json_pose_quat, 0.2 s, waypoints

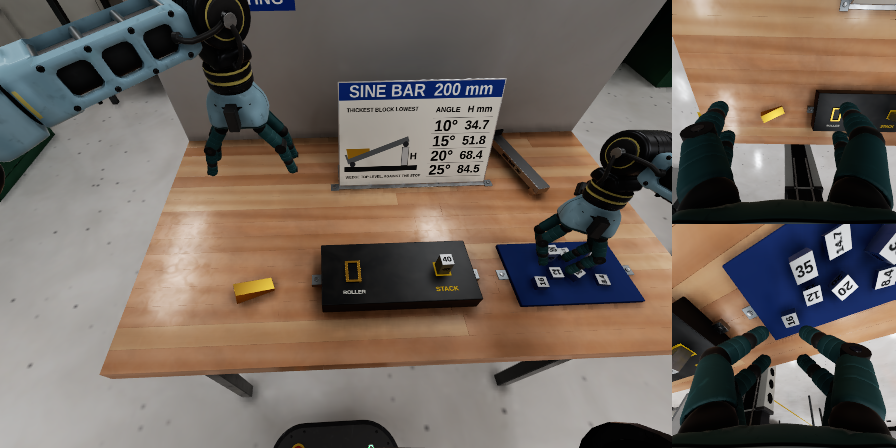R 412 -446 999, -24 12 -96, -42 -91 0, 31, tips 18 -23 131, 19 23 131, -19 23 131, -19 -23 131. L 533 116 1163, 0 0 -100, 0 -100 0, 112, tips 19 66 131, 19 -66 131, -19 -66 131, -19 66 131. Base. Camera 128 -5 1515, 60 -3 -80, -5 -100 0
{"right": {"position": [0.412, -0.446, 0.999], "rotation": [0.031, -0.968, 0.215, 0.130], "gripper": 0.031, "thumb": [0.018, -0.023, 0.131], "index": [0.019, 0.023, 0.131], "middle": [-0.019, 0.023, 0.131], "ring": [-0.019, -0.023, 0.131]}, "left": {"position": [0.533, 0.116, 1.163], "rotation": [0.001, -1.000, 0.000, 0.001], "gripper": 0.112, "thumb": [0.019, 0.066, 0.131], "index": [0.019, -0.066, 0.131], "middle": [-0.019, -0.066, 0.131], "ring": [-0.019, 0.066, 0.131]}, "base": [0.000, 0.000, 0.000]}

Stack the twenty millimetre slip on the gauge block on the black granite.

{"right": {"position": [0.408, -0.474, 0.995], "rotation": [0.058, -0.914, 0.377, 0.142], "gripper": 0.030, "index": [0.019, 0.024, 0.131], "middle": [-0.019, 0.022, 0.131], "ring": [-0.019, -0.024, 0.131]}, "left": {"position": [0.533, 0.116, 1.164]}}
